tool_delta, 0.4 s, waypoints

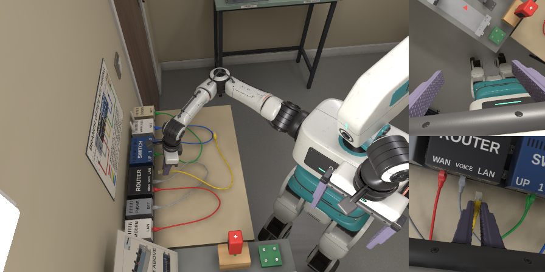R -204 1116 684, -25 97 -5, -19 0 98, 12. L 286 698 283, 0 100 0, -73 0 69, 128. Base. Camera 2075, -3 79 61, 100 4 0

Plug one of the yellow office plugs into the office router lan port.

R501501505501501500488 L500500500500500500500 B500500500
